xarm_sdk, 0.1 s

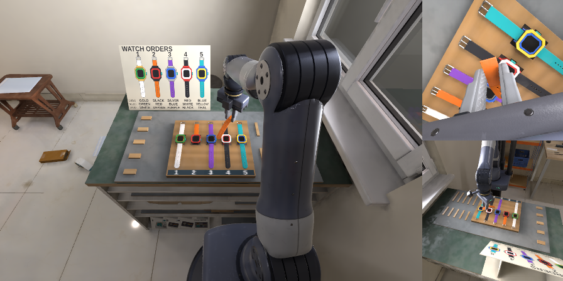R 559 75 983, 0 0 -100, -62 -79 0, 19. Base. Head 0 52. Camera 17 154 1522, 62 0 -79, 0 -100 0
arm.set_servo_cartesian([559.3, 74.7, 982.9, 179.9, -0.2, -38.0])
arm.set_gripper_position(146)
base.move(0.0, 0.0, 0.0)
head.move(0.1, 51.9)

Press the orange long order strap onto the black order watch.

arm.set_servo_cartesian([520.5, 124.7, 983.2, 180.1, 0.4, -23.5])
arm.set_gripper_position(84)
head.move(0.0, 51.9)
